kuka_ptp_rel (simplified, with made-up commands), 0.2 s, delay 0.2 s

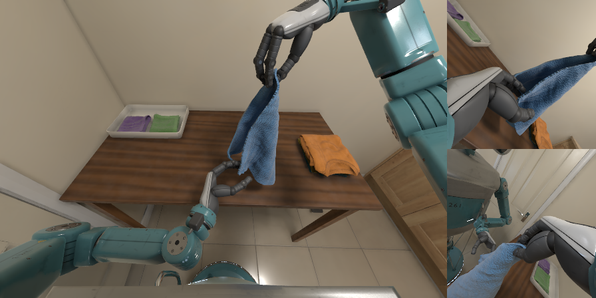R joints 94 24 -44 69 121 -105 -42, 466 -102 1212, -21 20 -96, -27 93 26, 0, tips 16 40 124, 21 54 125, 4 54 124. L joints 37 29 -88 130 127 65 -3, 374 -51 999, 40 -91 7, -91 -39 14, 42, tips 15 -18 124, 21 -75 126, 4 -76 125. Torso joints 301. Base. Head 0 49. Camera 149 0 1353, 66 0 -75, 0 -100 0

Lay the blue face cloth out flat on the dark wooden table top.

L: PTP_REL {A1 0.27, A2 0.21, A3 0.30, A4 -0.20, A5 0.37, A6 -0.38, A7 0.23}
L: GRIP(36.7)
L: SET_thumb({thumb_x 0.0, thumb_y -5.8, thumb_z -0.2})
L: SET_index({index_x 0.0, index_y 3.9, index_z 0.0})
L: SET_middle({middle_x 0.0, middle_y 0.9, middle_z 0.0})
